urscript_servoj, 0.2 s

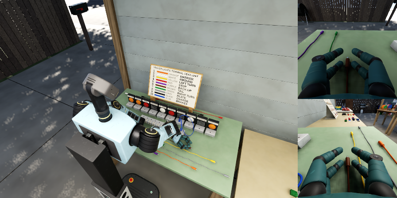R joints 58 8 -132 47 -123 100 68, 429 -350 35, -3 -95 -30, -100 3 0, 19, tips 19 -18 131, 19 17 131, -19 18 131, -19 -18 131. L joints 57 1 -133 44 -121 103 69, 425 296 35, 0 95 -31, 100 0 0, 19, tips 19 18 131, 19 -17 131, -19 -18 131, -19 18 131. Torso joints 821. Base. Camera -274 -496 1154, 62 42 -66, 49 -87 -9
servoj([1.0202, 0.1462, -2.3121, 0.8235, -2.1508, 1.7492, 1.1894]) # right
rq_move(212) # right
set_thumb([0.019, -0.018, 0.131]) # right
set_index([0.019, 0.017, 0.131]) # right
set_middle([-0.019, 0.018, 0.131]) # right
set_ring([-0.019, -0.018, 0.131]) # right
servoj([0.9975, 0.0175, -2.3225, 0.7612, -2.1061, 1.7946, 1.1980]) # left
rq_move(212) # left
set_thumb([0.019, 0.018, 0.131]) # left
set_index([0.019, -0.017, 0.131]) # left
set_middle([-0.019, -0.018, 0.131]) # left
set_ring([-0.019, 0.018, 0.131]) # left
set_torso([0.821])
set_base([0.000, 0.000, 0.0000])

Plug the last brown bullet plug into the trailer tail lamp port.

servoj([0.9685, 0.1254, -2.2783, 0.7466, -2.1970, 1.7260, 1.1642]) # right
rq_move(211) # right
set_thumb([0.019, -0.017, 0.131]) # right
set_ring([-0.019, -0.017, 0.131]) # right
servoj([0.9478, -0.0165, -2.3247, 0.6652, -2.1239, 1.7575, 1.1694]) # left
rq_move(213) # left
set_middle([-0.019, -0.019, 0.131]) # left
set_ring([-0.019, 0.017, 0.131]) # left
set_base([0.000, 0.000, -0.0001])
